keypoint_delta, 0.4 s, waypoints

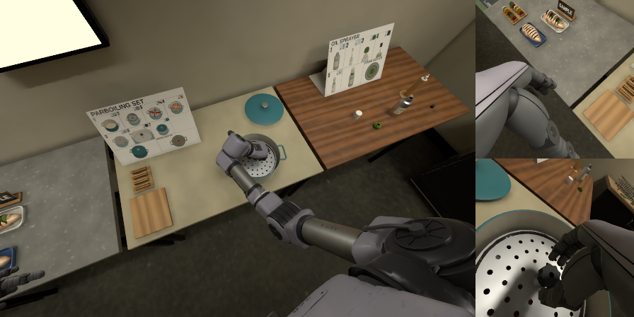R 85 817 381, 0 100 -1, 93 0 36, 44, tips 15 17 124, 23 76 126, 5 77 125, -11 40 66, -27 38 60. L -468 487 -63, 40 86 32, 90 -44 6, 96, tips 15 12 123, 26 -105 124, 5 -106 125, -16 -106 122, -40 -102 103. Base. Head -35 66. Camera 933, 0 91 41, 100 0 0

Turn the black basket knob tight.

R499503499505500502495500498t500502500i500498500m500498500r500500500l500499500 L500500500t500500500i500500500m500500500
